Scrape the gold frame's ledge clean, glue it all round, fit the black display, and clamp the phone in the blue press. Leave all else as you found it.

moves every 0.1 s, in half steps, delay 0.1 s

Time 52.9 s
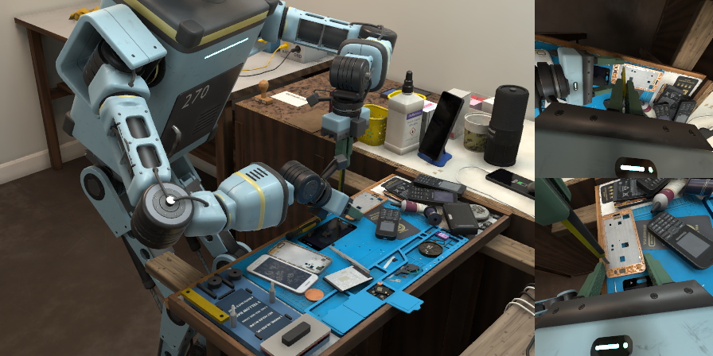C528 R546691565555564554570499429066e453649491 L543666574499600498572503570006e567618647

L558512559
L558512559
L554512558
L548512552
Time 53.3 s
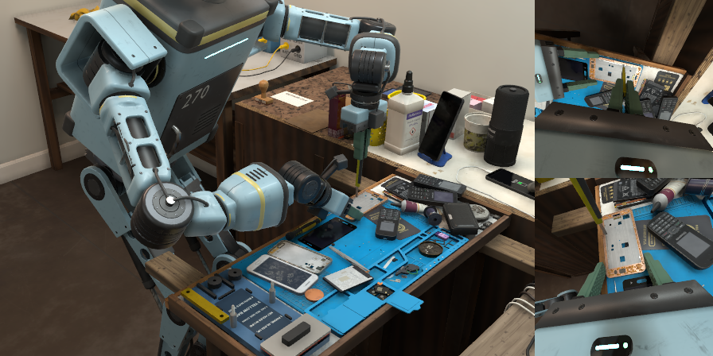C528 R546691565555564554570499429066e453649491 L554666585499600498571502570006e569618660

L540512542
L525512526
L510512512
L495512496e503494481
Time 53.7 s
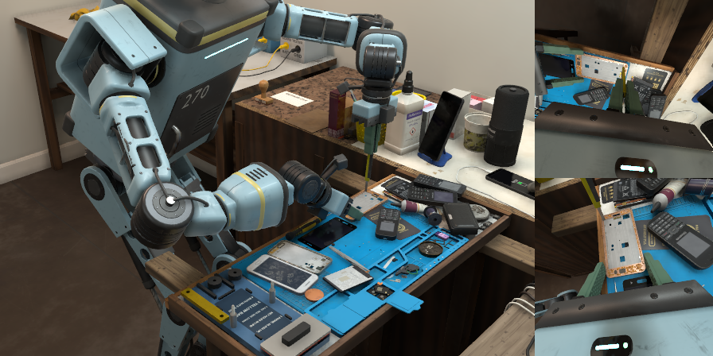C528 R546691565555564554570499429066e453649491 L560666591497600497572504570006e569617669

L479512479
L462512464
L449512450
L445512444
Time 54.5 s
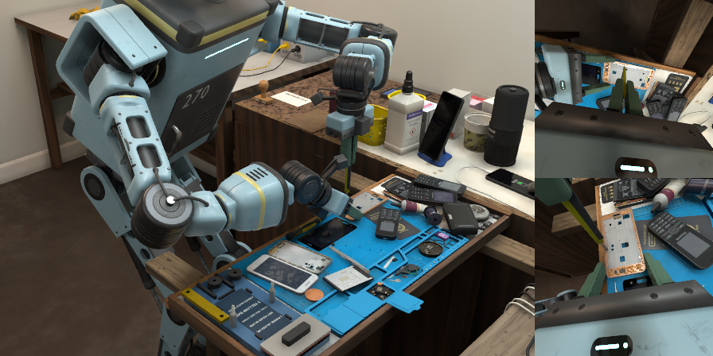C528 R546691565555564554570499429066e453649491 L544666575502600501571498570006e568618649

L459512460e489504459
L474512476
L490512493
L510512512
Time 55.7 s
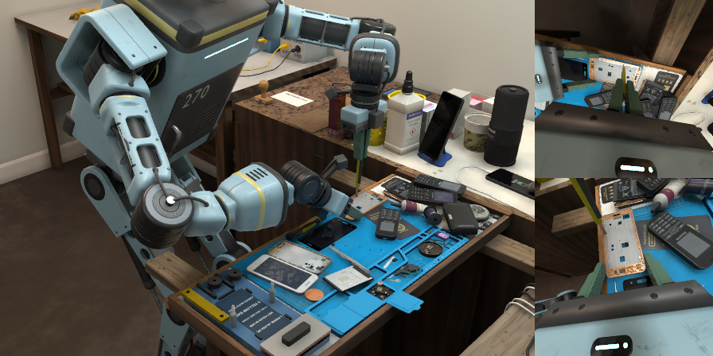C528 R546691565555564554570500429066e453649491 L554666585499600498571502570006e569618660

L542510543
L525510526
L512510512
hold
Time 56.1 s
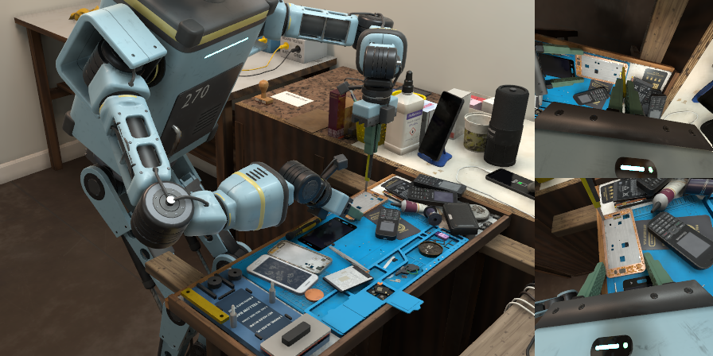C528 R546691565555564554570500429066e453649491 L560666591497600497572504570006e569616669

L509510509
hold
hold
L509498509
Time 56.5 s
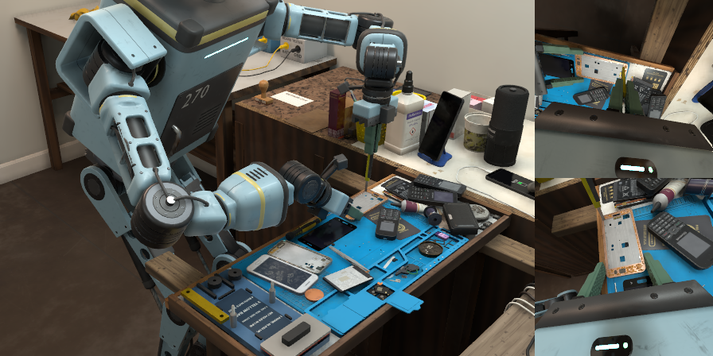C528 R546691565555564554570500429066e453649491 L560666591497600497572504570006e569616669

L511488505
L520482487
L526486466
L528494451
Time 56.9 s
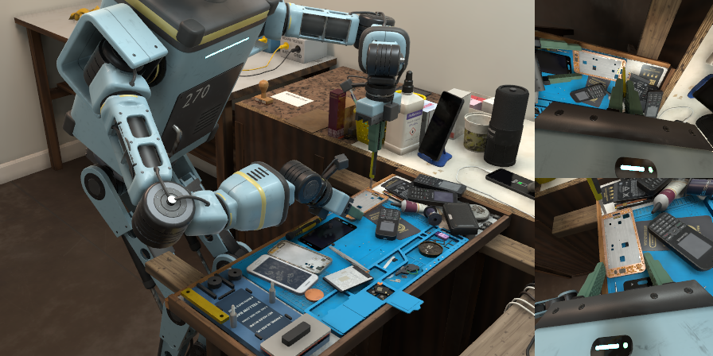C528 R546691566555564554570500429066e453649491 L563664590500600500571500570006e569615667

L530498452
L525500463
L517500475
L507500486
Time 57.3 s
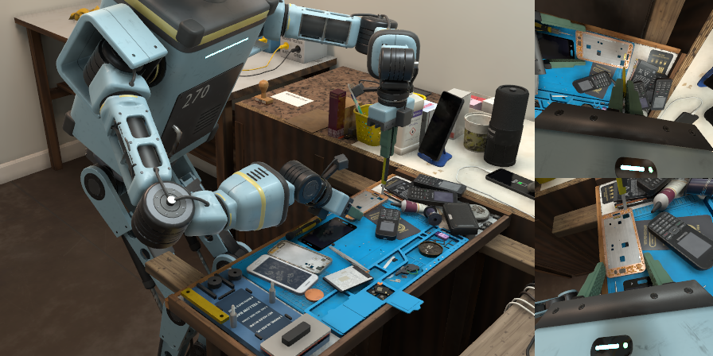C528 R546691565555564554570500429066e453649491 L568664581500600500571500570006e569615658

hold
hold
hold
L504510502
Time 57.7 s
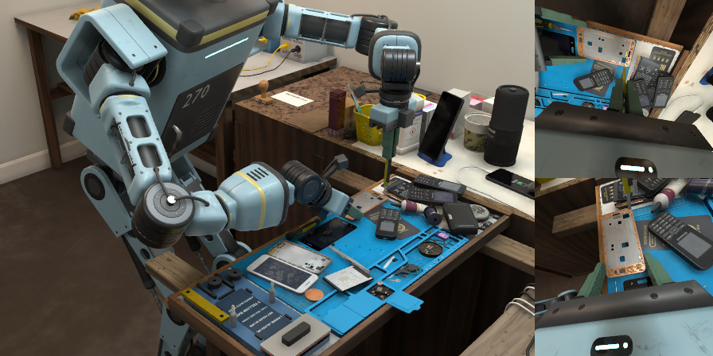C528 R546691565555564554570500429066e453649491 L569664580500600500571500570006e569615656

L505520504
L505522504
L500518500
L488514488
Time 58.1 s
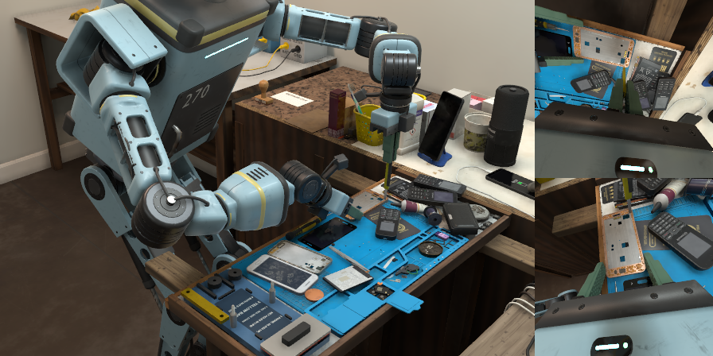C528 R546691565555564554570500429066e453649491 L569666580500600500571500570006e569616657

L474514472e498502472
R499504497 L460514458
L452514452
L448514448
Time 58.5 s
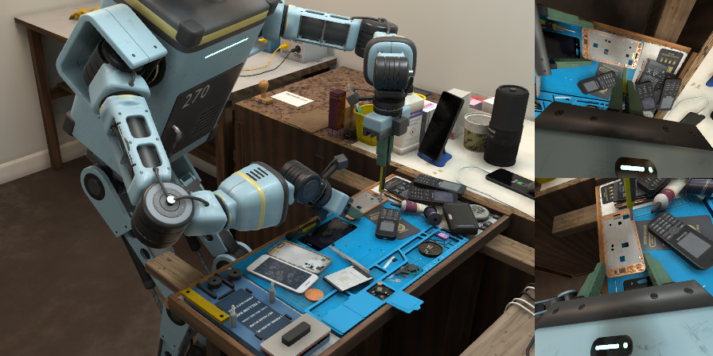C528 R546691565555564554570500429066e453649491 L564666575502600502571497570006e568615651

L446514447
L448514448
L449514450
L455514456
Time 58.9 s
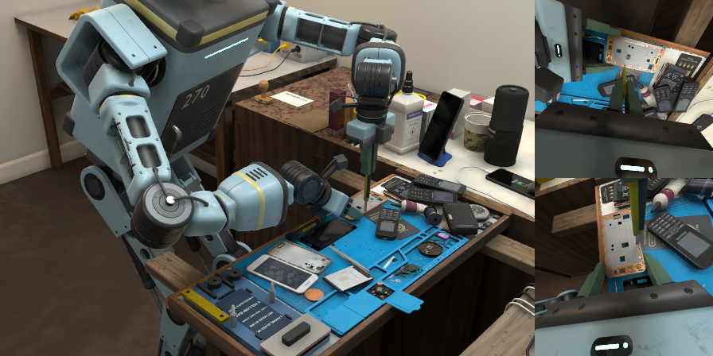C528 R546691565555564554570500428066e453649491 L554666564502600502571498570006e566616640

L462514464e489506468
L476514477
hold
hold
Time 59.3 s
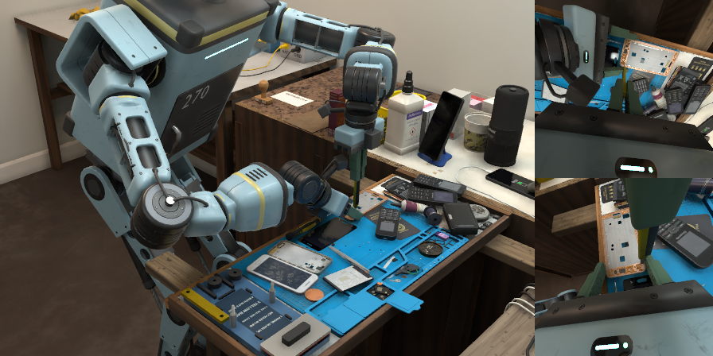C528 R546691565555564554570500428066e453650491 L548667559502600501571498570006e564616633

hold
L510514512
L526514528
L542514545
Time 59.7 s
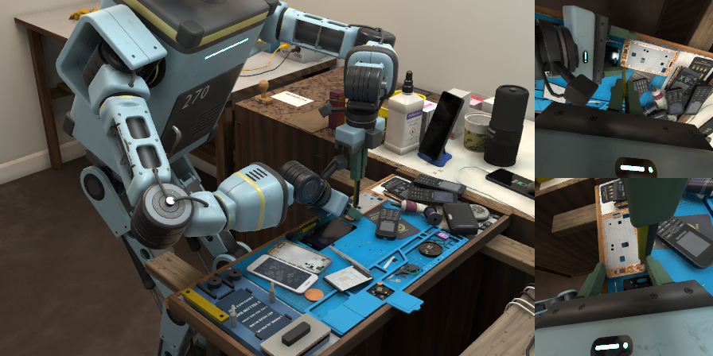C528 R546691565555564554570500428066e453650491 L549667560500600499572501570006e564617634

L551514554
L556514559
L560516560
L558514559e508492551
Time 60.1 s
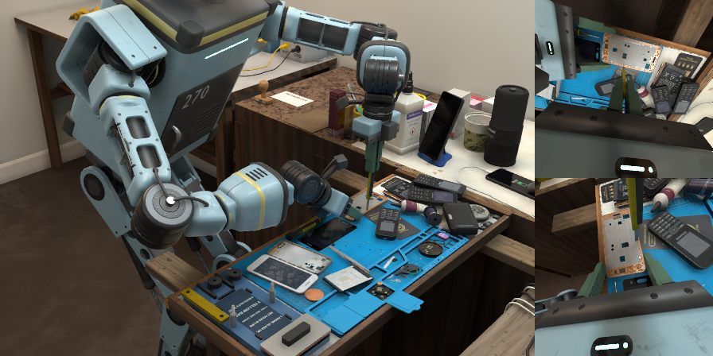C528 R546691565555564554570499429066e453649491 L559667570499600498572503570006e567617646

L556514559
L549514551
L541514544
L526514528
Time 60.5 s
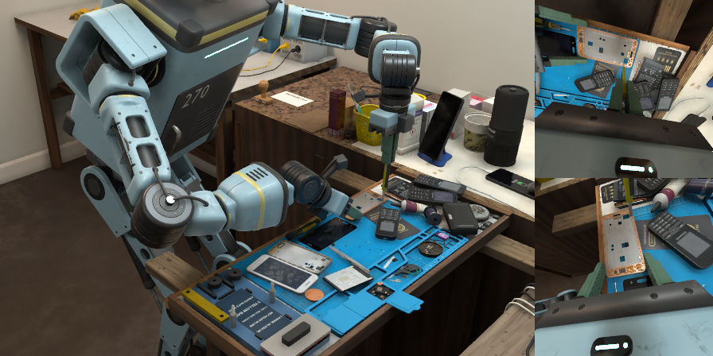C528 R546691565555564554570500429066e453649491 L569667580499600498572502570006e569616657

L510514512
L490514493
L476514477
L459514460
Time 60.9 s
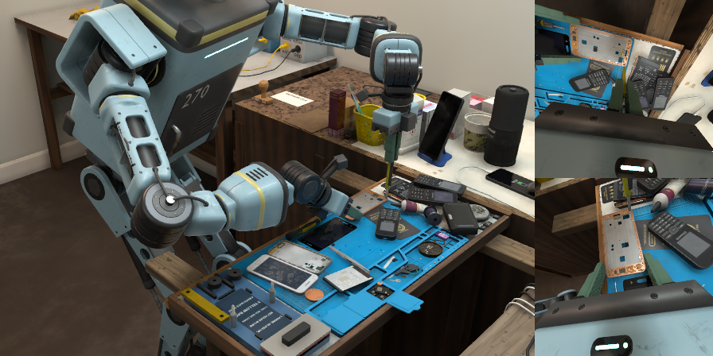C528 R546691565555564554570500429066e453649491 L571667581500600499571501570006e569616658

L449514450
L442516445e492508449
L440516444
L440516444
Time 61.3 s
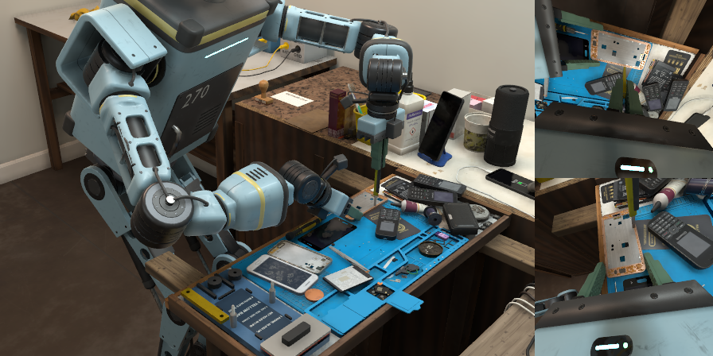C528 R546691565555564554570500429066e453649491 L560667571502600501571498570006e568616648

L444516446
L450516453
L457516461
L472514475
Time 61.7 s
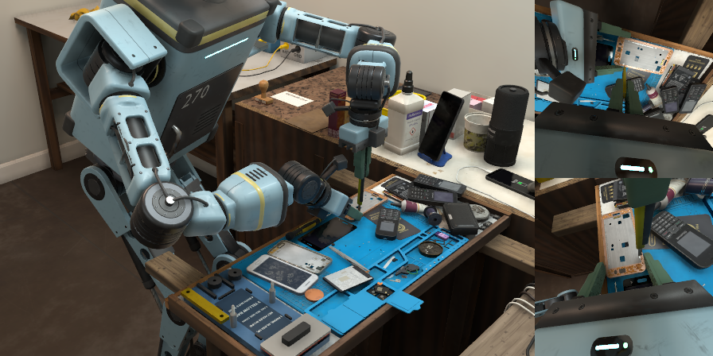C528 R546691565555564554570500429066e453649491 L550667560502600501571498570006e565617636

L488514492
L510514512
L526514528
L542514545e516500550
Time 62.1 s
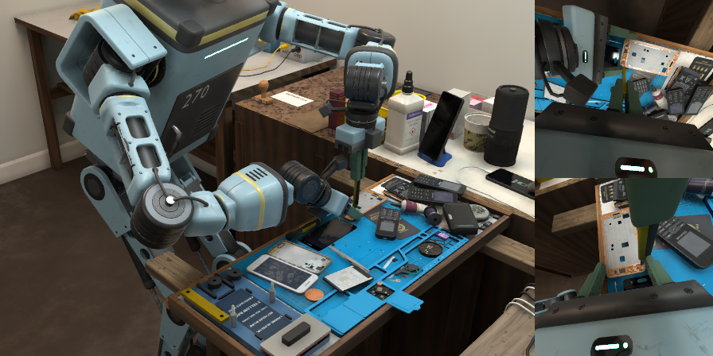C528 R546691565555564554570500429066e453649491 L549667560500600499572501570006e564617634

L551514554
L556514559
L560514560
L558514559
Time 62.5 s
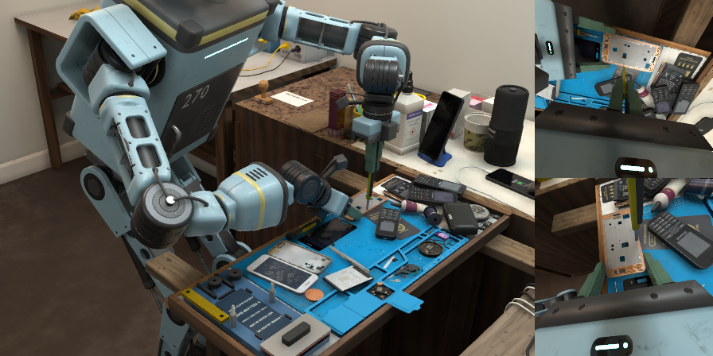C528 R546691565555564554570499429066e453649491 L559667570499600498572503570006e567617646

L554514558
L549514551
L542514543
L526514528
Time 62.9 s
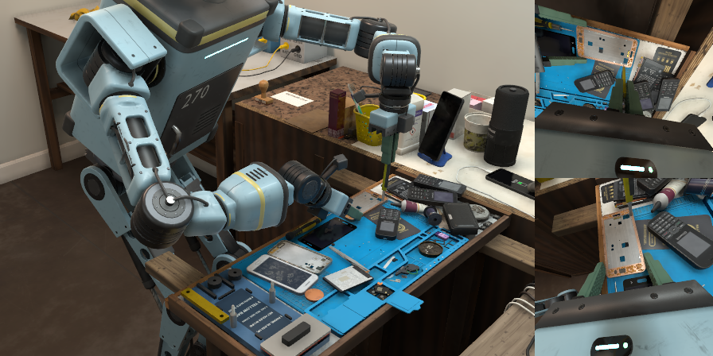C528 R546691565555564554570500429066e453649491 L569667580499600498572502570006e569617657

L509514513
L490514493e501496485
L474514476
L459514460
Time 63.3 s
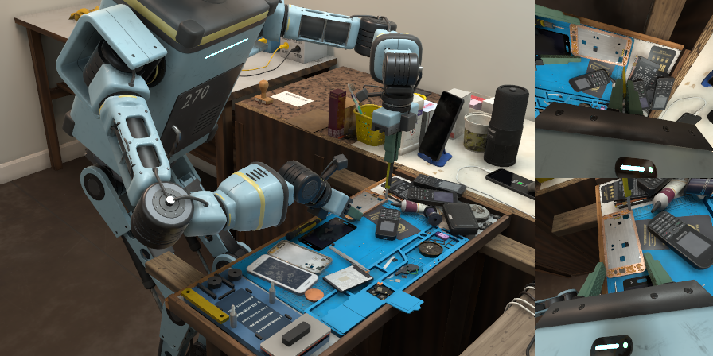C528 R546691565555564554570500429066e453649491 L570667580501600500571499570006e569616658

L449514450
L444514446
L440514444
L440514444
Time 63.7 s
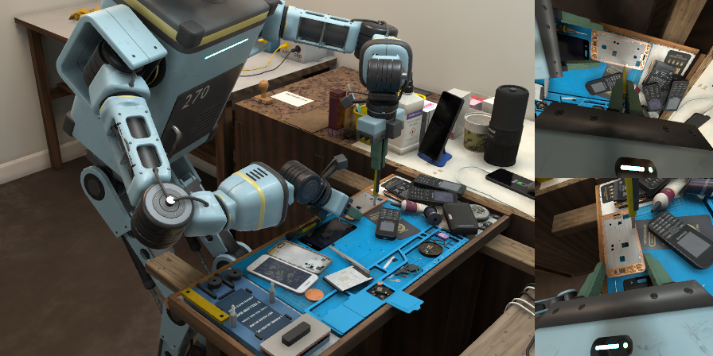C528 R546691565555564554570500429066e453649491 L560667571502600501571498570006e568616648

L444514446
L450514451e484506455
L459514462
L474514476
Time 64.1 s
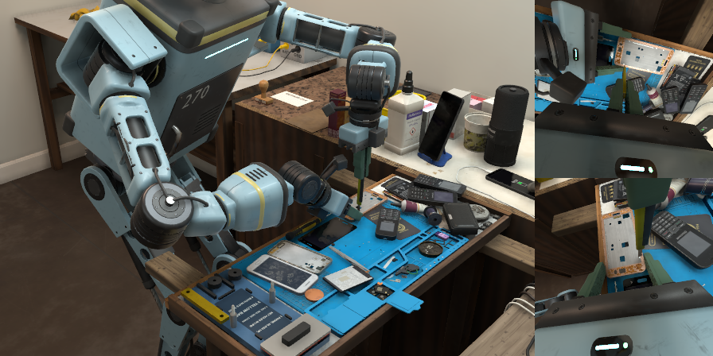C528 R546692565555564554570500429066e453649491 L550667560502600501571498570006e565617636

L490514493
L510514512
L526514528
L541514544
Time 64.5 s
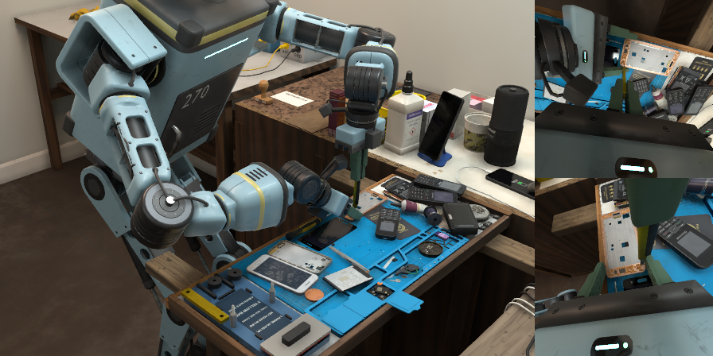C528 R546692565555564554570500429066e453649491 L549667560500600499572501570006e564617634

L551514554
L556514559
L560514560
L558514559e509492554
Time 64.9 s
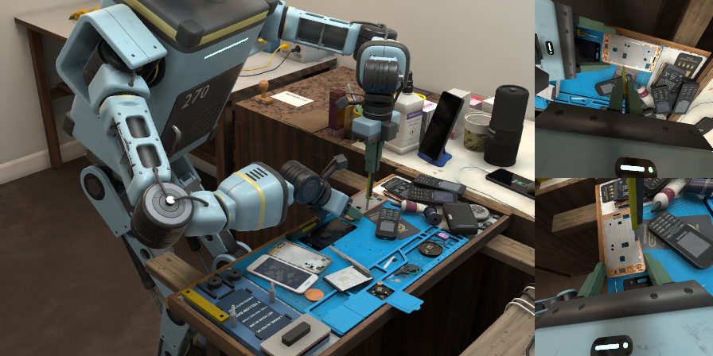C528 R546691565555564554570500429066e453649491 L559667570499600498572503570006e567617646

L554514558
L550514553
L541514544
L526514528
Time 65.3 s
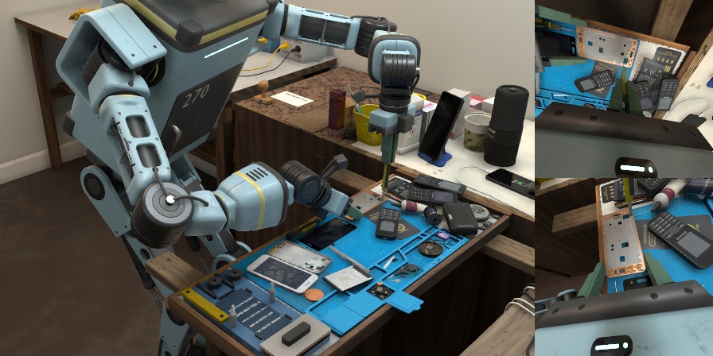C528 R546691565555564554570500429066e453649491 L569667580499600498572502570006e569616657

hold
hold
hold
L505502507506502496500
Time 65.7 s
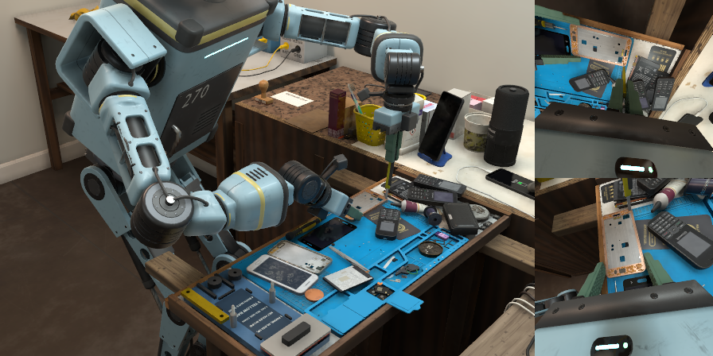C528 R546691565555564554570500429066e453649491 L571667581498600498572503570006e569616659

L505492507506508496500
L503488504504520497500
L502490501502530496500
L498496499501536498500
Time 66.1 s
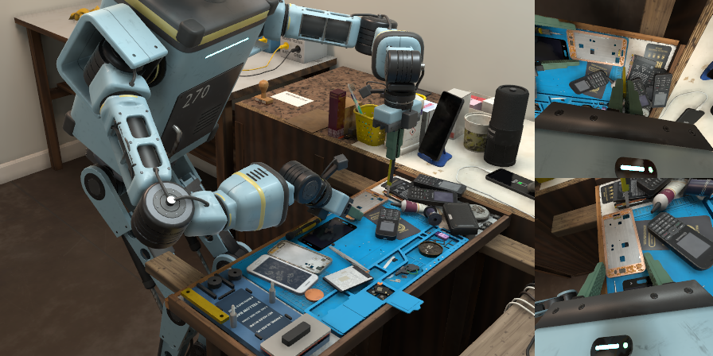C528 R546691565555564554570499429066e453649491 L572665582500600500578500562006e569615659

L498498499500538500500
L497498501500538500500
L497498501500538500500
L498498499500536500500e502490501
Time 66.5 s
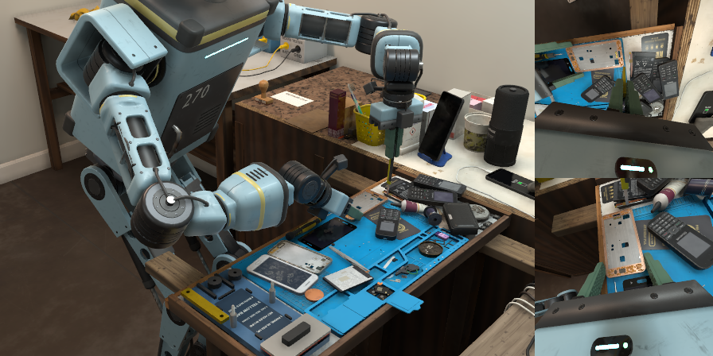C528 R546691565555564554570499429066e453649491 L571665582500600500592500538006e569614659

L498500499500536500500
L500500500500538500500
L500500500499538502500
L498500499500538500500
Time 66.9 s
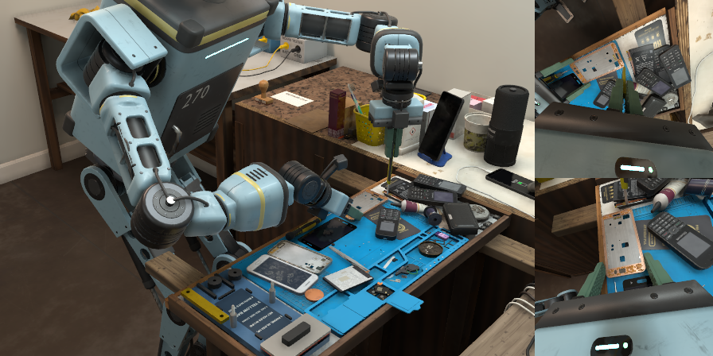C528 R546691565555564554570499429066e453649491 L571664582500600500599500511006e569613659

L498500499500540500500
L498500499500550500500
L497498501500558500500
L496498500500564500500
